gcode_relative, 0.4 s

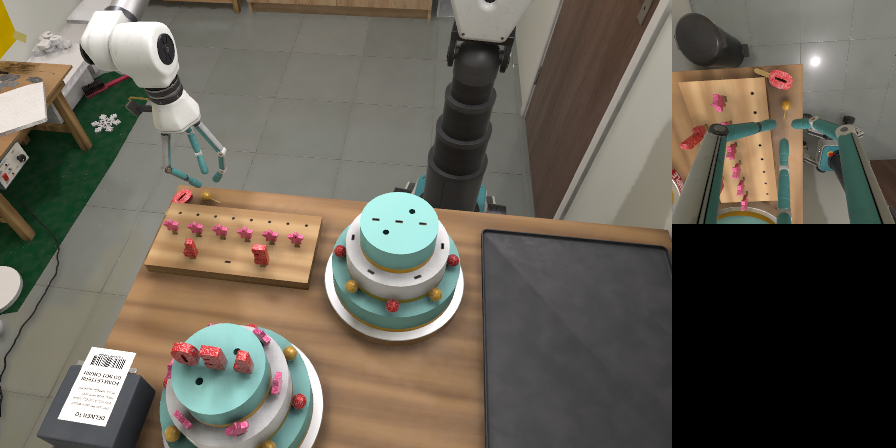R 447 -495 904, -1 8 -100, -89 45 4, 27, tips 0 -20 200, 17 10 200, -18 10 200. Base. Camera 1036 -24 1638, -58 -19 -79, -27 96 -4

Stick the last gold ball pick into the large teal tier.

G91 G1 X-1.1 Y-13.2 Z-9.4 A5.9 B-7.6 C33.6 S27.8
